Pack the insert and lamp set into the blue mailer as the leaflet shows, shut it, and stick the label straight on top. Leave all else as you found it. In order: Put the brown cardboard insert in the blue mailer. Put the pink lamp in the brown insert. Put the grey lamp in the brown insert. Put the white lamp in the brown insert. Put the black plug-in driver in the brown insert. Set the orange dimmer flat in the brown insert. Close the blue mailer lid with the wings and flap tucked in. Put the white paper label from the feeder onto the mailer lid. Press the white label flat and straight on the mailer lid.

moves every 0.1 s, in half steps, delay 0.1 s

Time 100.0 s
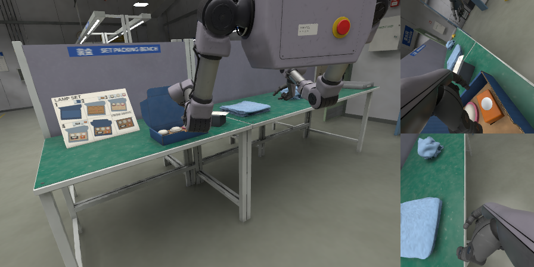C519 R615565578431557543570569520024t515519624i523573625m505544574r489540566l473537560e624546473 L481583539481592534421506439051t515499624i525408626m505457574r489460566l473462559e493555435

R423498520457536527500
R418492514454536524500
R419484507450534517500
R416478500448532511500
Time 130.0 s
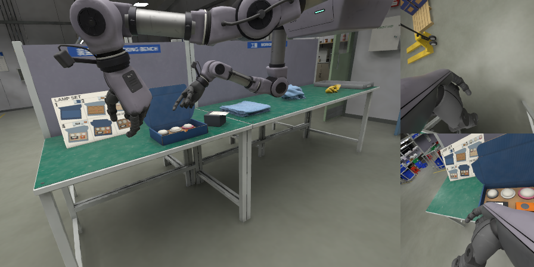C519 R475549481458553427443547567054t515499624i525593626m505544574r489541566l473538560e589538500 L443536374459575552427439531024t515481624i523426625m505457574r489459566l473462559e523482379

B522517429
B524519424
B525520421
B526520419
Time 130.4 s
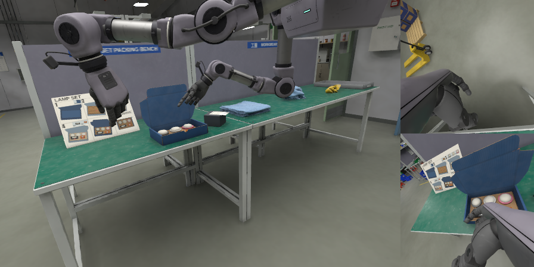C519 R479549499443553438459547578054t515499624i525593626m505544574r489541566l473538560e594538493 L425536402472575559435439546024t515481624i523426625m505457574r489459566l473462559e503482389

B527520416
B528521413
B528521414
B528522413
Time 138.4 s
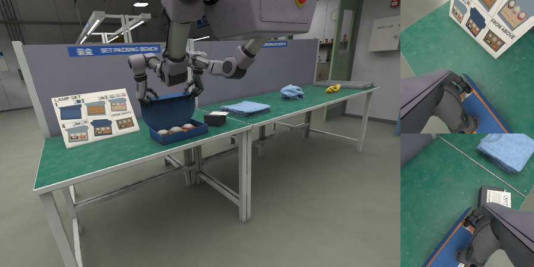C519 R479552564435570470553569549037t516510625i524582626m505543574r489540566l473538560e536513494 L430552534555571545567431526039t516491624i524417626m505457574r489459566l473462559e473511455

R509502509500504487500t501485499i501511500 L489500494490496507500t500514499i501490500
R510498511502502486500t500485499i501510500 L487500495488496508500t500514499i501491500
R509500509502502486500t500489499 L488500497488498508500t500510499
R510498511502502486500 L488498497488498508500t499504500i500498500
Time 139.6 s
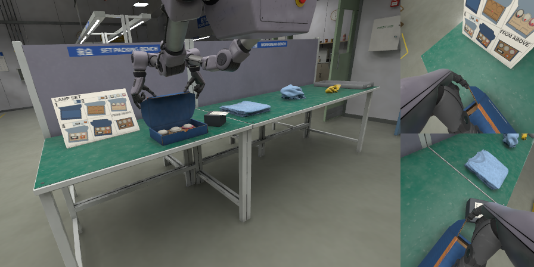C519 R485551570459588475569548554063t514491623i525596626m505543574r489540566l473538560e531505499 L422551531541587526579452538061t515508623i525405626m505457574r489459566l473462559e471503462

R502498508509486487500t501512502 L495500503491514513500t501488502
R493496510514478487500t501511502 L493496508492522517500t501488502
R490494511515470489500t502511502 L492496511496530520500
R492496511513466490500 L493498514497534517500t501489501
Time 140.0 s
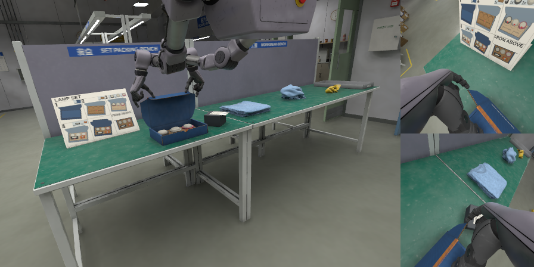C519 R484549572470592476564538567058t514497624i525596626m505543574r489540566l473538560e529503499 L421549533534592516588462528058t515504624i525405626m505457574r489459566l473462559e472501463

R490500511512464497500 L496500515502536510500
R487504510506464504500 L496504515508536503500t501490501
R491514504493472514500 L500514509510528489500t501492501
R493520499482484522500 L503520505510516475500
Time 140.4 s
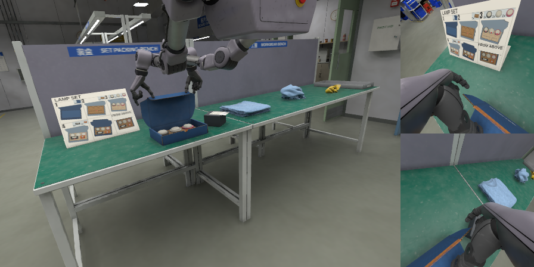C519 R482550574473592472545538581055t516499625i525596626m505543574r489540566l473538560e529503499 L420550536538592512592462504054t515501624i525405626m505457574r489459566l473462559e471501463

R498522496479498525500t500506500 L504522500513500472500t501494501
R503522492481510526500t500505500 L504522494516488473500
R508524489485522525500 L506524489517480474500t501496501
R510522489487528524500t500503500 L507524486518474476500
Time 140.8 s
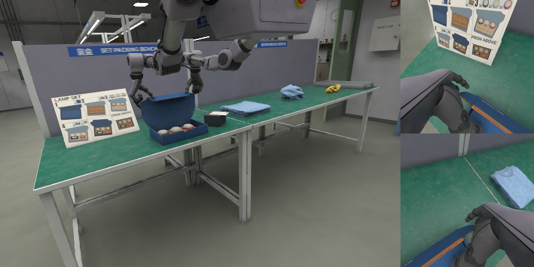C519 R482552574455581463540556573054t515500625i525596626m505543573r489540566l473538560e535507502 L421552536554581524583444504054t515500625i525405626m505457574r489459566l473462559e466503459

R508526485487528524500t500503500m500501501 L509526487517470479500t501496501m500499501
R509532481487530524500t500503501 L513528485515470480500
R506530480486532522500t500502501 L510526484511468482500t501495501
R507520486488534517500t500503501 L509520487509466482500t500495500
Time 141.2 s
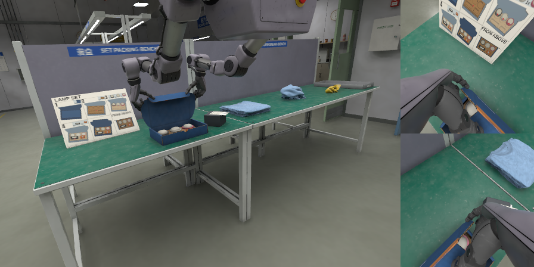C519 R483556571435569468544568558057t514498624i525596626m505543574r489540566l473538560e541514499 L422556534557569544571431515057t516503625i525405626m505456575r489459566l473462559e466511453

R506518484487534515500 L514518487508464483500
R508518479485534516500 L517520483508466483500
R508518474484534518500t503504501i500499500 L520520482510468478500
R507518472480528518500 L522518481508472474500
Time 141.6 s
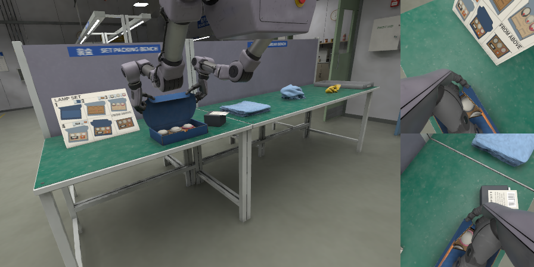C519 R483558569421558480547578540058t512497624i525596625m505544574r489540566l473538560e546520494 L424558532553558563557421524058t513504624i525404626m505456575r489459566l473462559e469518446

R507514472473512517500 L522514481505486469500t503493502
R507510472469496519500t505505501 L523510483503504463500
R504510471476482520500i500499501 L521510484505518469500t504493502i500501500
R504514471485472520500 L523514483512528479500t503493501
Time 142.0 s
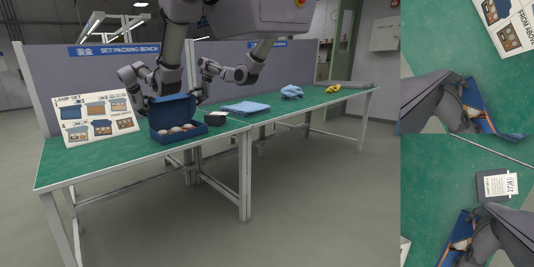C519 R485559564414543472536589526057t515497625i525596625m505544574r489540566l473538560e552523495 L428559529563543565539411522057t515503625i525404625m505456575r489459566l473462559e465519442

R507518468495468518500i500498501 L526518479516532488500t503493501i500502500
R509520467503466516500 L527520477518534496500
R512522464511466515500 L528524474518534505500
R513526463518468514500t500503500i500499500 L528526471518534511500t501495500
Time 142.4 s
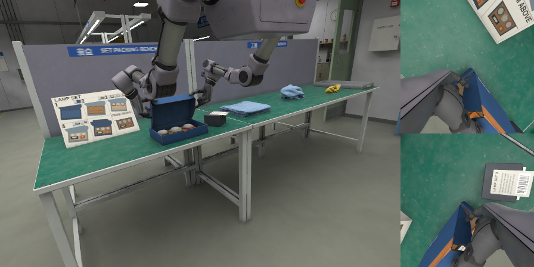C519 R487562558419535453519591536056t516498625i525596626m505544574r489540566l473538560e557525495 L433562524578535553540409501056t516501625i525404625m505456575r489459566l473462559e463522437

R514530465524470509500t499505501i499495501m500500499r500500499l500500499 L526530470517530518500i500502501
R515532466528474507500t499509501i499490501m500500497r500500497l500500497 L525532473517526523500t500496500i500503501
R513532467529474506500t500508501i500492501 L523534474516524525500
R513532467530476503500t500509501i499491501m500500497r500500497l500500498 L524534476516524525500t500497501i500504501
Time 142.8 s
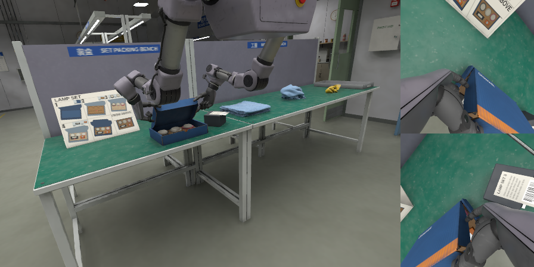C519 R492569550428543445504581558054t515500625i525595626m505544571r489540563l473538557e561529488 L437569516580544541555419479056t516501624i525403625m505456575r489459566l473462559e468527431

R510532473531478501500t500507501i499493501m500500497r500500497l500500498 L521532479515524526500
R508530479533482500500t500505500i499494500m500500497l500500498 L517530481514520529500i499505501
R510520484531494496500t501503500i500496500m500500497r500500497l500500498 L510520484509504529500t500499500i499506501
R512508488528510494500i500498500m500500497r500501498l500501498 L506508484506490526500
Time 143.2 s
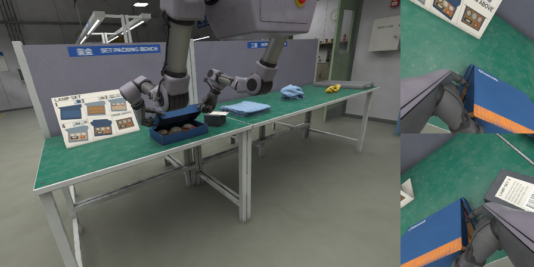C519 R494574547434555449500568574052t515500625i525593626m505544568r489540560l473538555e562533479 L439574513574555537566432468056t516501625i525403626m505456575r489459566l473462559e475531425

R510496493527516501500t500502500i500499500m500500499 L502496490511486524500i500506501
R504490498527512511500t500501500i500500501m500500501r500501501l500500501 L498490496521488521500t499500500
R499488503529506520500i500502500m500500502r500500502 L498488501530492517500i500498500
R496488506531500523500t500497500i500503500m500500506r500499506l500499505 L498488505534498517500i500497499
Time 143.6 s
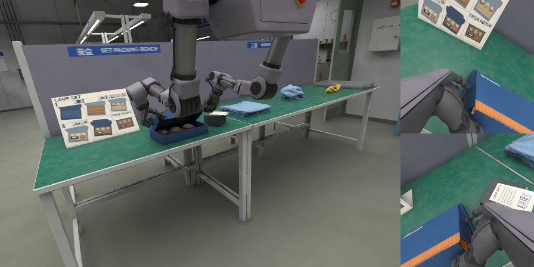C519 R495573547427560466503552585054t515499624i525593626m505544568r488541560l473538555e564536467 L439573512562560551578448466054t515502625i525408627m505456575r489459566l473462559e484535418

R492486506530492521500t500497500i500502499m500500506l500499505 L497486508531510519500i500497499
R489486505529484515500m500500505r500499504 L499486512525518521500t500499500
R485488505522478510500 L500488515518522516500t500499500i500499500
R486494504512476507500 L502494514512524507500
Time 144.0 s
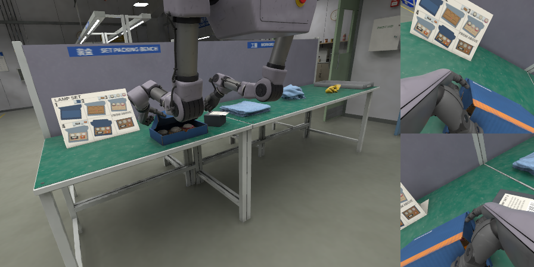C519 R493570548424558470489534593059t515496624i525595625m505543574r489540566l473537559e567537465 L438570514560558555579466449057t515503624i525405626m505456575r489459566l473462559e484536414

R486500504496476506500 L502502514504524494500
R487506501484480503500t500501500 L503508512495520485500
R494506501487488500500t500502500 L503506507494510487500
hold
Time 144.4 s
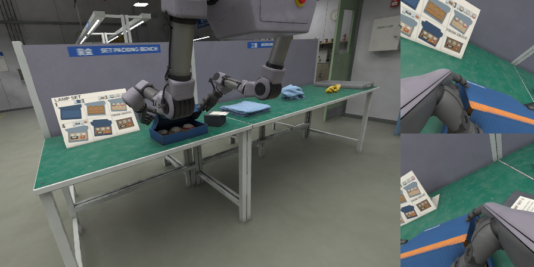C519 R491570549428554456475539589060t515494624i525596625m505543574r489540566l473537560e568536473 L439570517571554546569461439060t514505624i525404625m505456575r489459566l473462559e477534417

Rt501504501 L503504496499500498500t502496501
hold
Rt501504501i500498501 Lt502496501i500503501
Rt500502501i499496501 Lt501497500i500504500
R500504500498502501500t500501500i499492500 L503506501499498498500t500498500i499507500
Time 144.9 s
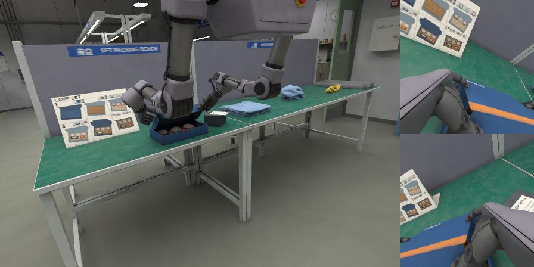C519 R491570549428554456475539589059t515495624i525596626m505543574r489540566l473537560e568536474 L439570516571553546569461439059t515504624i525403626m505456575r489459566l473462559e477534417

R500508500497506504500i499489500 L503508501503496496500i499510500
R500508500498508505500t501503501i500498501 L503508501505492496500t500498501i499507501
R501508497499508507500t501511502i500493501m500500498r500500498l500500499 L502508499505492496500i499507501
R501508497499508507500t501519502i499486501m500500497r500500497l500500497 L502508499505492496500i499507501
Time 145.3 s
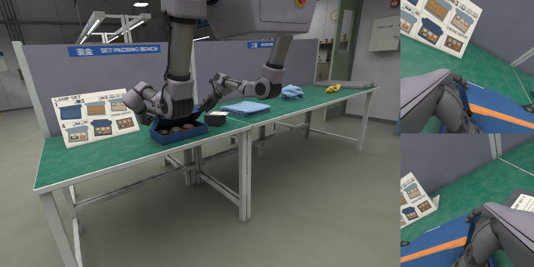C519 R490571549424550459477538589059t514494624i525592626m505543574r489540565l473537559e569536472 L439571517570550550570462440059t514507624i525408626m505456575r489459566l473462559e477535416

R499508498496508506500t501520502i499484500m500500497r500500497 L502508499504490494500t501497501i499506500
R499508498494510507500t502520501i499484500m500500497r500500497l500500497 L504508498505490491500t501499500
R501508497493510508500t503518501i499484500m500500497r500500497l500500498 L504508498505490491500i500505500
R503508496492510506500t503518500m500500497r500500497l500500498 L503508496502490490500t500499500i500502500
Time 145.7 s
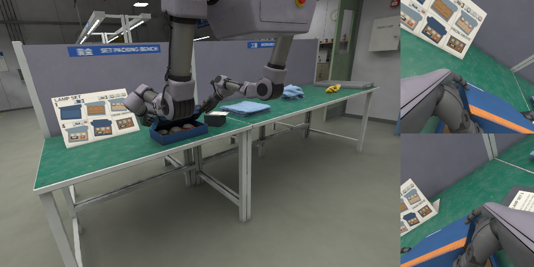C519 R490572549418544463480539590049t512502625i524588626m505544570r489540561l473537556e571537471 L439572518569545557572461443055t515504624i524411625m505456575r489459566l473462559e478535414

R503506496491510504500i499485499m500500497r500500497l500500498 L505506496502490490500t500491501i499509500m500500498r500500499
Lt500484502i499515500m500500497r500500497l500500497
R505506496496504500500t505515500m500500497r500501498l500501498 Lt501481501i499519499m500500497
R503506496t506517499i499484498m500500497r500501498l500501498 Lm500500497r500500497
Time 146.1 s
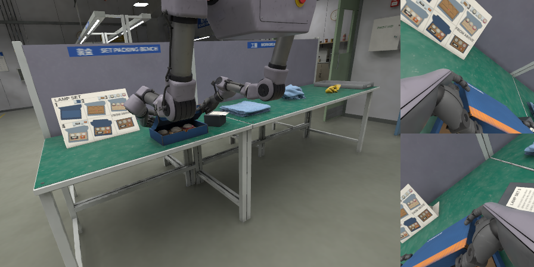C519 R490572550416541466483540590042t510507625i524584626m505544566r489540558l473538553e571537470 L439571518568541561573459446045t514497625i524417626m505456572r489459564l473462557e479536413

Lt502484500i499516498m500500497r500500497l500500498
Rt505516499i499483498m500501498r500501499l500501499 Lt502484499i499515498m500500497l500500498
Rt504513499 Lt502485498i499515497m500500497r500500497l500500498
Rt503508499i499490499r500502499l500501499 Li499513498m500500497l500499498
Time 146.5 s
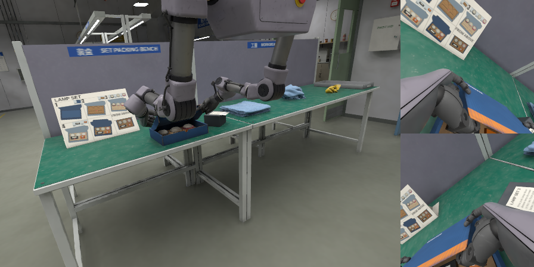C519 R490572550415541466484540590033t513514624i523579625m505544563r488542556l473539552e571537469 L439571518568541561573459445033t513489625i523424625m505456568r489459560l473462554e479536413

R505504496t503504500i500494500l500501499 Lt502493499i499509499m500500497r500499497l500499498
Rt503501500i500497500m500500501r500500501l500501500 Lt502498500i499505500m500500497l500499498
R505506496499500498500t503499500i500499500m500500502r500499502l500500502 L503506492496500500500t502501500i500502500m500499498l500499499
R507512490508496494500t503499500m500499504r500499504l500499503 L507512490495502509500t503502500i500501500m500499500r500499501l500499500
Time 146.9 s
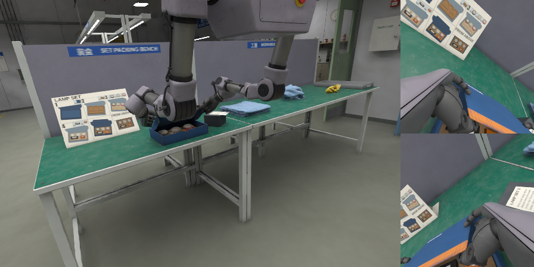C519 R490572550415541466483540590034t512513624i523579626m505545564r488542557l472540552e571537469 L439571518568541561574460446033t512489624i523425626m505456564r488458557l472461552e479536413

R509520487517494490500t503499500i500500499m500499504r500499504l500499504 L508522485496506520500i500500499m500500503r500500502l500500502
R511528482523494487500i500501500m500499504r500499504l500499503 L513530481499506527500t503501500i500499500m500501504r500501503l500501503
R513532481528496489500t503500500m500500504r500499503l500499503 L513534481501504530500m500501504r500501503l500501503
R513536481529498491500r500499502 L513538481504502531500t503500500m500500503r500501503l500501503
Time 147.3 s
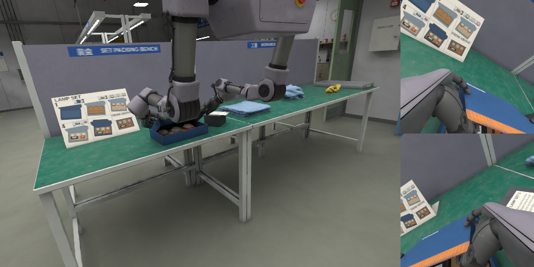C519 R491577547420553472481522596038t511508624i524580625m505543570r489541562l473538556e571537464 L441577515560554560578478441039t511494624i523424625m505457569r489459561l473462555e484537411

R510538484530498493500m500500502r500500502 L511540482505502531500i500499500m500500503r500500503
R508540485529500491500m500500502l500500501 L510540484504500531500
R507538488530502488500 L509540487501498530500m500500502r500500502l500500501
R507534490525502486500r500500501l500500501 L507534490499498527500t504497501l500500501
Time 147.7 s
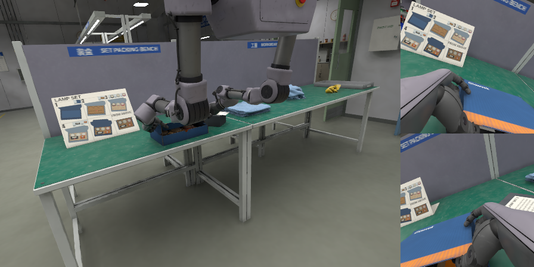C519 R493583545423561483481502598041t510505624i524581626m505543572r489541564l473538557e571538457 L442583513548562562580498440042t511497624i523423625m505456571r489459564l473462557e491538408

R504528494519504489500 L506528493498498523500m500500501l500500501
R503518496509504491500t505505501 L502520495495496513500m500500501
Ri500499500m500500501 L501512497l500500501
Rt505508501i500496500
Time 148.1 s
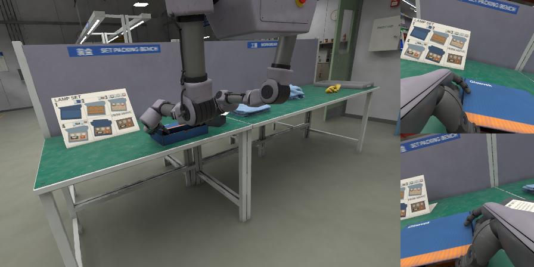C519 R493586544425566491482493598043t510504624i524582626m505543573r489541564l473538558e570537454 L442586512540567563580507441044t511498624i523422625m505456573r489459564l473462558e494538407

R501504502496502497500t505512500i499492499m500500498r500500499l500500499 Lt504494501i500502500
R501504502496500497500t505514500i499490499m500500497r500500497l500500498 L499506498496500497500t504493501l500500499
R501504502498490492500t505510501i500495500m500500498r500500498l500500499 L500506500492510502500t504495501i500499501l500501500
R498502501499478487500t505503501i500502501m500500502r500500501l500500501 L501504502489520505500t504498501i501493501m500500501r500500501
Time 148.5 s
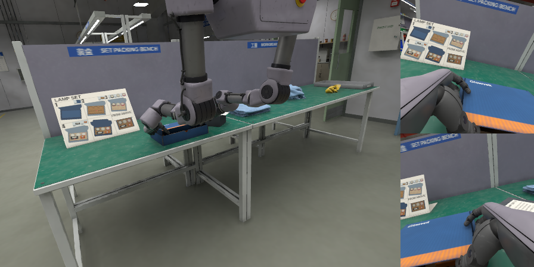C519 R493587544427567489479492597043t511505624i524583625m505544571r489541562l473538557e570538455 L442586512541568561578508438044t512498624i523420625m505456573r489459564l473462558e493538407

R496500502500472485500t504498500i501507500m500500504r500499504l500499503 L502504504486526507500t503500500i501490500m500500502r500501502l500500501
R498500501500470482500t504497500i501507500m500500503 L501502502484528508500i501491499l500500501
R501500502504472480500i500505500r500500502 L499500498485528511500t502500500i501494499r500500501
R504500503506472480500i500503500 L498500496486528513500t501498500
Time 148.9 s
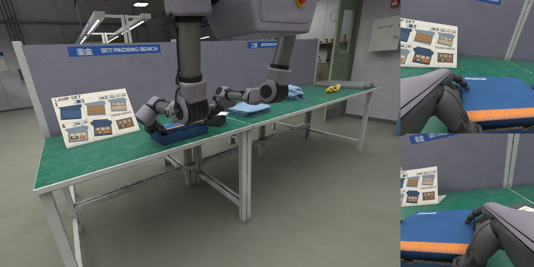C519 R493587544438576478459493591052t515500624i525591626m505543574r489540566l473537559e570538462 L443587512547576546564507424052t515500624i525408625m505456574r489460566l473463559e488537410

R507498501508472479500 L496498495485528516500
R507500501508472479500t500503500i500499500 L495498494483528517500t500497501i500501501
R509500500506474480500t500507501i500493501m500500499r500500499l500501499 L495500489483526515500i500502501
R513502500505474478500t500511501i499487501m500500497r500500497l500500498 L494502487480526514500i500504501
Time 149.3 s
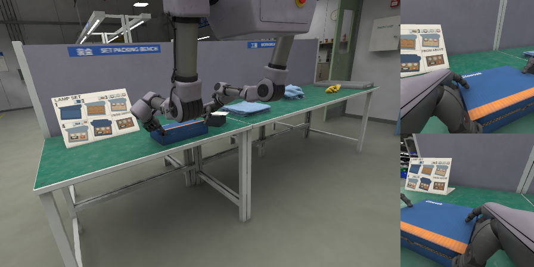C519 R496587544455585472441496581050t516503624i525594625m505543574r489540566l473537559e569537467 L442587510544585528547504412051t515497625i525405625m505456575r489460566l473463559e484536414

R515506500503476474500i499487501l500500497 L494506487478524515500i500504501
R513508499504478471500m500500497r500500497 L495508489478522515500t500492500i499510501m500500498r500500498l500500499
R508512498506480475500t500502500i500495500m500500497r500500497l500500498 L497510493481520516500t500484499i499518500m500500497r500500497l500500497
R504514500506482480500t499492499i500504499m500500503r500500503l500500503 L497512495484518514500t500479499i498523499m500500497r500500497
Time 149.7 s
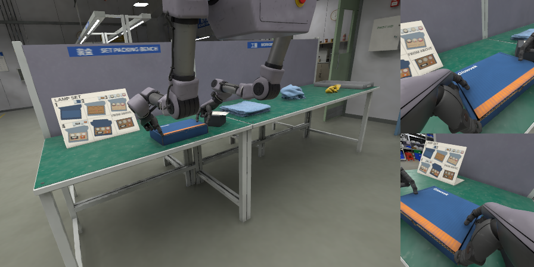C519 R499588544476592470429504570037t516512625i524584626m505544570r489540562l473537556e565535471 L440588507537592509532496405038t515489625i524415626m505456573r489460564l473463558e482535419

R503510501505490487500t499490499i501508499 L499510498491510509500t500509499i501495499m500500502r500500502l500500501
Ri501509499m500500504 Li501487500l500500503
Ri501511500 Lt500517499i502482499m500500502
Ri501510500 Lt500506500i502482499
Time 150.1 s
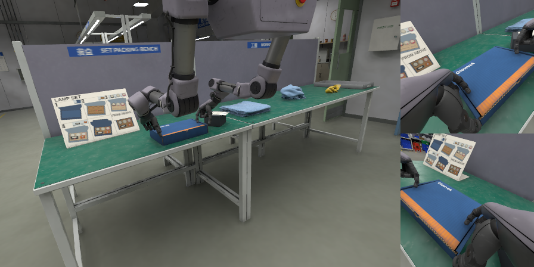C519 R499588544482594472426506567048t515502624i524587625m505543574r489540566l473537559e563535471 L440588507534594504528494404045t515497624i524418626m505456574r489460566l473463560e481534421

Ri501509500 Li502482498
Ri501510499 Li502483498
R502506499t500502500i500502500 L503506501t500497500i500498500
R502488499t501506500i500496500 L503494501t500494500i499510501
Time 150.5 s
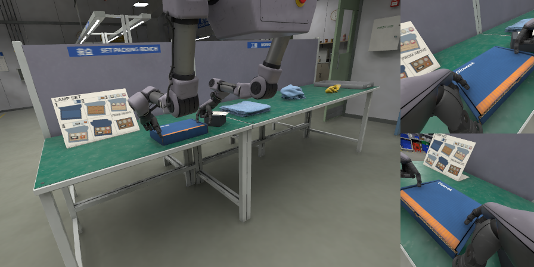C519 R499588544482594472426506567048t515502624i524587626m505543574r489540566l473537559e564535471 L440588507534594504528494404050t515498624i525407625m505456574r489460566l473463560e481534421

R501466497496502497500t500509500i499491500 L503480501t500491500i499515501
R497454488486508504500t500511500i499488500 L502466504498500501500t500490500i499513500
R498458477472516511500t500511500i499489500 L501458506503502501500t500491500i500504500
R506466466457522511500t500510500i499495500 L504454518509508500500t500497500i500502500
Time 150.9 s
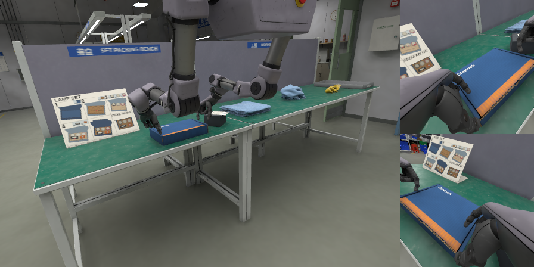C519 R499580540475589461431512571028t515516624i523574626m505543574r489540566l473537559e564535470 L440581508533594505527495404031t515485624i523422626m505456574r489460566l473463560e482534421

R516474464447526509500t500508500i499495500 L510456531516514501500t500499500
R529482469443528505500t500499500i499495499 L518458547521520501500t500503500i500501500
R541490479442528498500t501509498i499484496m500500498r500500498l500500498 L525462554523524498500t500495499i500507499m500500499r500500499l500500499
R554500488441528492500t500501500i500499500m500501500r500499500l500501500 L533468557524528495500t500499500i500501500m500501500r500500499l500500499
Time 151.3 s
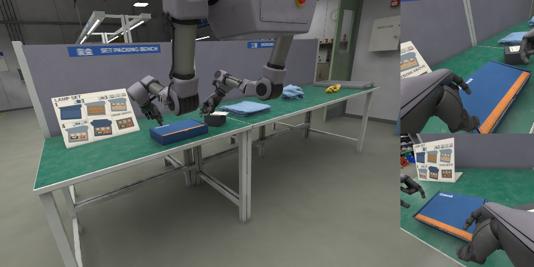C519 R505575533463566435445541573015t515523623i522563623m505543573r489540565l473537558e572536473 L445573518535593513512510401027t515484624i523426625m505456574r489460566l473463559e481533425

R561506498442528485500i500502501m500500501r500500501l500500501 L538474557524530495500t500496500i500502500m500501500
R572512508443528478500t500509499i499495499m500500499r500500499l500500499 L544476557526530494500t499500500i500497500m500500501r500500501l500500501
R581512517446528474500t500501501i500503501m500499500r500501500l500500501 L548478555528530494500i500498500m500499500r500500501l500500501
R586514524449528471500 L546478551528528494500t500501500
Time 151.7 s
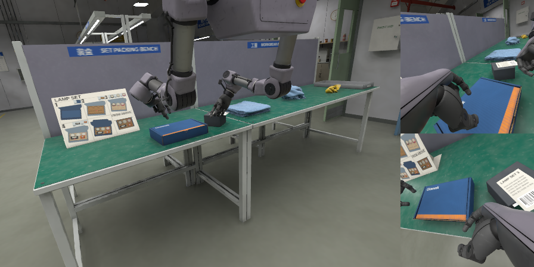C519 R518577534457546422466571561011t515528624i522563624m505543573r489540565l473538559e584535482 L453568528541589521493526404027t515483624i523424625m505457574r489460566l473463560e479529432

R591516528452530469500t500496501m500500501r500500501l500500501 L545478549527526492500
R594514536454532468500t500498500i500502500 L542478542525522493500
R600514539455532466500 L538476535523520493500
R601512541455534466500 L529480524520514495500
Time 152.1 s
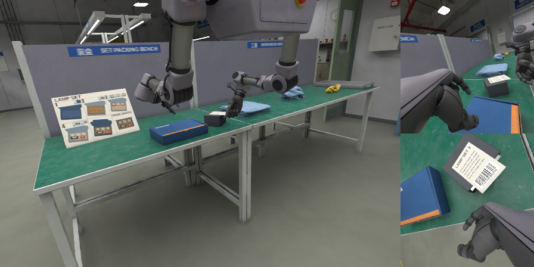C519 R541579541446527421500595532018t515523625i523570626m505543574r489540566l473538560e596530493 L463562538550581529478545414028t515484624i523424625m505456574r489460566l473463560e477526438

R601510541456536468500 L518486516516510497500
R601510537457536469500 L510492507
R597510532458536471500 L504498503504502498500
R581514522458536476500
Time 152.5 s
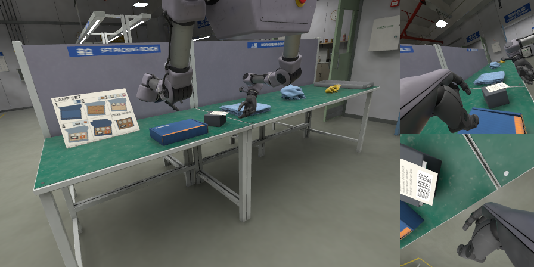C519 R558581548432517429523597502018t515523625i523570626m505543574r489540566l473538560e603523504 L465561540552579532476550417028t515484624i523424625m505456574r489460566l473463560e476525439

R567520511459536477500
R541524494465528486500 L499500498
R519524484472520493500
R503516488485510496500
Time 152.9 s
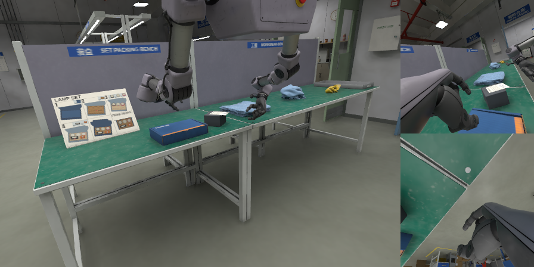C519 R568585549419508442530591470018t515523625i523570626m505543574r489540566l473538560e601518510 L465561540553579533476551417028t515484624i523424625m505456574r489460566l473463560e476525439

R498506496
hold
hold
hold
hold
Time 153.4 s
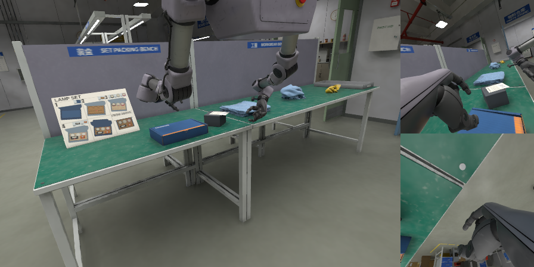C519 R568585548418508443531590468018t515523625i523570626m505543574r489540566l473538560e601518511 L465561540553579532476550417028t515484624i523424625m505456574r489460566l473463560e476525439

hold
L503500501
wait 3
B501499501
B506493511
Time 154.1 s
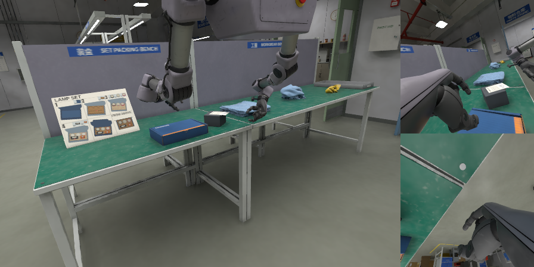C519 R568585548418508443531590469018t515523625i523570626m505543574r489540566l473538560e601518511 L465561540553579532476550417028t515484624i523424625m505456574r489460566l473463560e476525439

B517482528
B528471545
B533466552
B531468549
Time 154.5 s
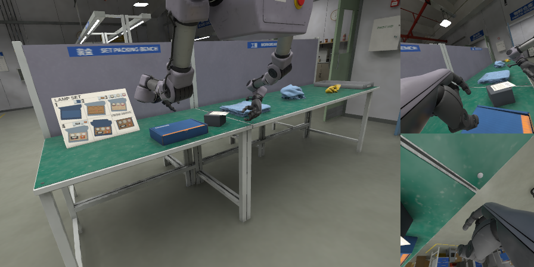C519 R556585565425508434534590472018t515523625i523570626m505543574r489540566l473538560e593518530 L455560545549579538485551415028t515484624i523424625m505456574r489460566l473463560e477525445

R502502495498500501500 L500504496 B524475539
R500502496 B513487521
hold
hold
